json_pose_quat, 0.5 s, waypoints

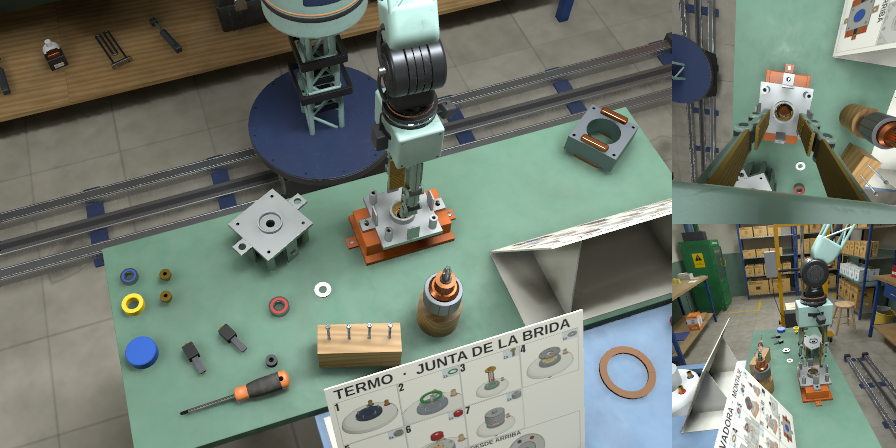R 805 -51 136, 0 0 -100, 100 0 0, 56. Base. Camera 1534 -377 1286, -52 14 -85, 30 95 -3
{"arm": {"position": [0.805, -0.051, 0.136], "rotation": [0.001, 0.707, 0.707, 0.002], "gripper": 0.056}, "base": [0.000, 0.000, 0.000]}

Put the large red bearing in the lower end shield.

{"arm": {"position": [0.833, -0.132, 0.145], "rotation": [-0.001, 0.707, 0.707, 0.000]}}
